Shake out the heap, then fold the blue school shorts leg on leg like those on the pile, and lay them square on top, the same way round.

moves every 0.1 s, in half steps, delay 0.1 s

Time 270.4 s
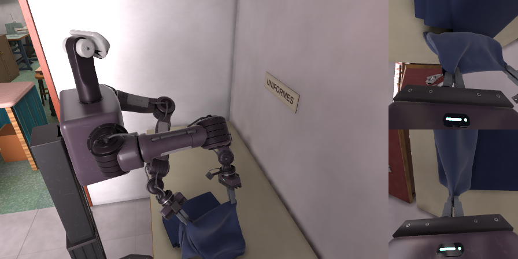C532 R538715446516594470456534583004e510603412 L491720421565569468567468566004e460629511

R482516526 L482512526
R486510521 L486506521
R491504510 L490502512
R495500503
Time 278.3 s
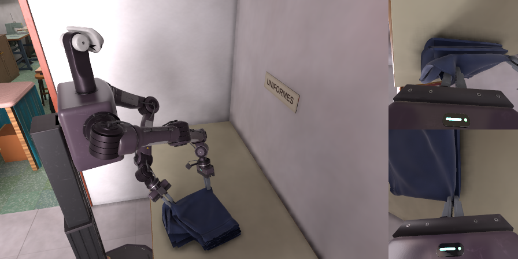C532 R515742493516594469456535583004e480633460 L471740462564569468568468566016e435645548

hold
hold
hold
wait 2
R497498495502500499500 L498500501
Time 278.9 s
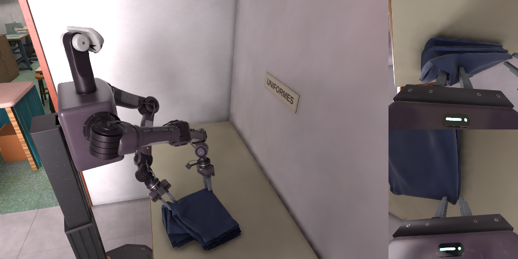C532 R515741493516594469456535583028e481633459 L471740462564569468568468566028e435645548

R496498493
R498498493
hold
hold
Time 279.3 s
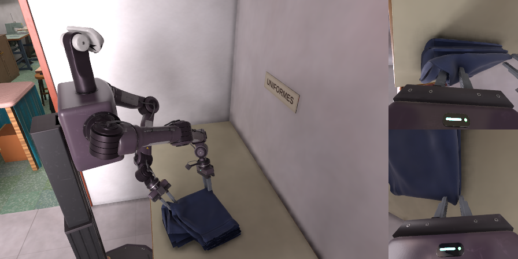C532 R515741492516594470456534583028e482632458 L471741463564569468568468566028e435645548

hold
R498496499500500500503 L490496497500498500503
R498494501500500500505 L483494495500498500506e488510507
R495490503 L473492492e480518513
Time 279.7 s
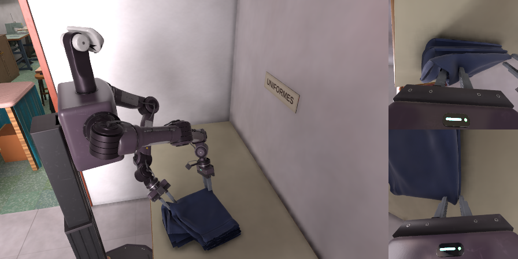C532 R515741493516594470456534583028e482632458 L470740462565570469567468567028e435645548

R495486505500500500509 L467488493500502500509e475520516
R495480505 L463482492e475518516
R494474507 L460480493e475518514
R494468507 L462478495e475516516
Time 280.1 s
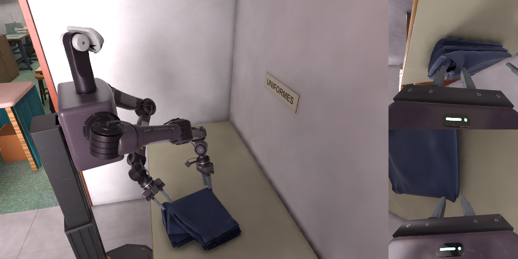C532 R514737495516594470456534583037e483630458 L461737461564570468568468566037e429650552

R494464507500500500504 L464476496501500498504e473514515
R495462505 L469472500e472512517
R493460504 L475470501e471510521
R495458503 L480468505e471506523
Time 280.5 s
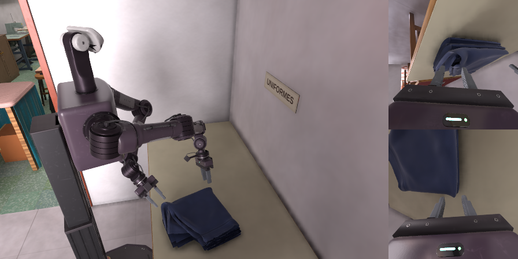C532 R513730497516594470456534583041e484626458 L455731461565569468567467566041e424653554

R495458503500500500503 L480464505500498500503e470504525
R496460501 L484464506e468502526
R496462501 L488466507500500500500e468502526
R496468499 L492470508e471500523
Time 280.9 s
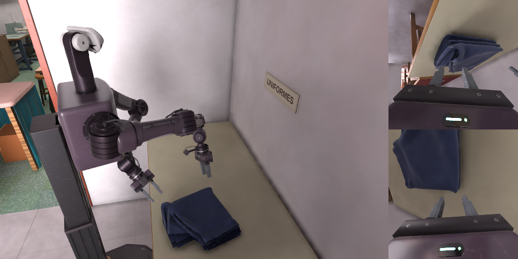C532 R512721498516594470456534583044e487620457 L452724463565570469567468567044e418654559

R499478498 L495476505e479498517
R499488498 L496488501e489498509
Re496494507
R499498498
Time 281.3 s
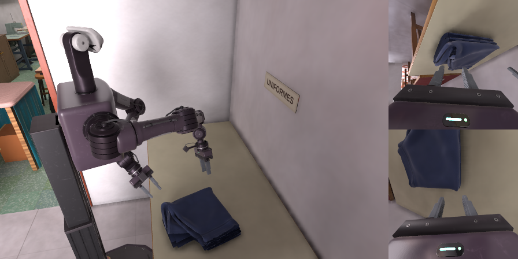C532 R512718498516594470456534583044e488617456 L451720464565570468567468567044e413654563

L499498498
hold
hold
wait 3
L507504496500500500497
